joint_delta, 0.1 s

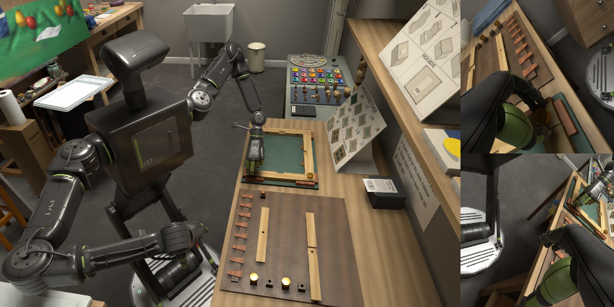R joints 82 45 -90 109 118 -72 -71, 346 -98 155, 0 1 -100, -62 78 0, 96, tips 15 -12 123, 21 106 124, 4 106 125, -13 107 122, -28 104 102. L joints 51 119 -106 126 139 -26 -99, 158 390 56, -2 -1 -100, -59 81 0, 28, tips 15 -24 124, 24 -67 126, 7 -68 125, -10 -43 56, -22 -41 51. Torso joints 443. Base. Camera 825 -368 926, -57 54 -61, 70 71 -3

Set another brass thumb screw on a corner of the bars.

Rt500500500r500500500 L494516519510497488511509t500503500i500495500m500494500r500501505l501502505 B500500500
